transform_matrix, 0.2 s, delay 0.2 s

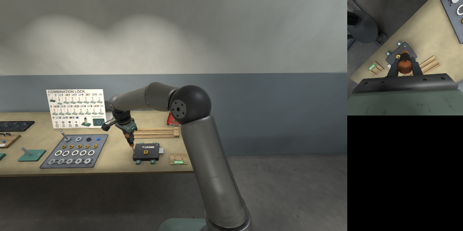R 462 392 206, -2 1 -100, 55 83 0, 31. Camera 16 150 750, 76 1 -65, 1 -100 0
matrix: -0.834 0.551 -0.016 0.462 0.551 0.834 0.011 0.392 0.019 0.000 -1.000 0.206; gripper: 0.031

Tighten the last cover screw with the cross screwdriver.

matrix: -0.014 1.000 -0.002 0.459 1.000 0.014 0.019 0.391 0.019 -0.002 -1.000 0.201; gripper: 0.022
